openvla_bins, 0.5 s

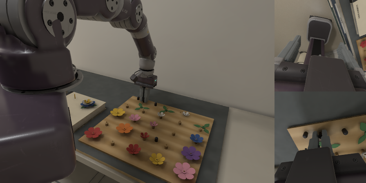R 34 35 901, -5 90 44, 88 24 -40, 11. L -479 -60 516, -4 90 44, 92 -14 36, 94. Base. Camera 469, 4 -90 -44

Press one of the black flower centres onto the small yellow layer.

122 89 105 128 128 128 0 128 128 128 128 128 128 255 128 128 128
